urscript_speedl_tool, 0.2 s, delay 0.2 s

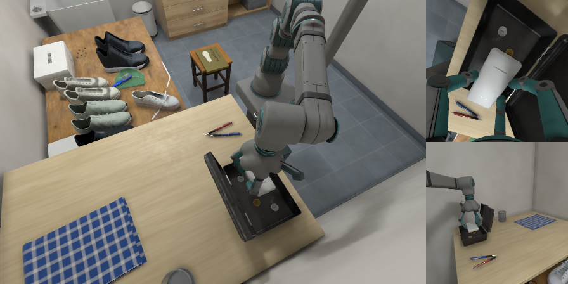R 132 618 234, -1 100 -1, -92 -1 -40, 63, tips 0 -54 178, 24 25 174, -24 25 173. Camera 723, 0 87 50, 100 0 0

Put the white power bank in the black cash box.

speedl(in_tool([0.054, 0.000, 0.017, 0.04, -0.01, 0.00]), a=5)
rq_move(188)
set_thumb([0.000, 0.000, 0.000])
set_index([0.000, 0.000, 0.000])
set_middle([0.000, 0.000, 0.000])
